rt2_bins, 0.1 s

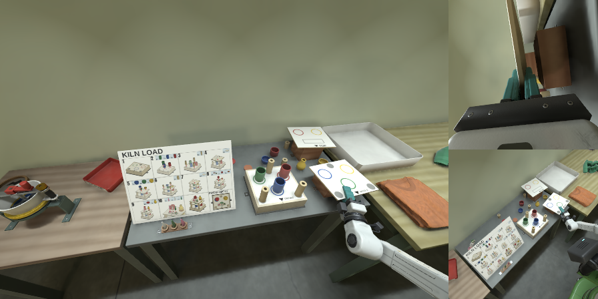R 757 -468 861, 83 -56 -1, -1 0 -100, 13. Base. Camera 522 168 1480, 71 -23 -67, -31 -95 0

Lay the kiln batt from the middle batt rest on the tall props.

0 128 129 136 128 127 128 255 128 128 128
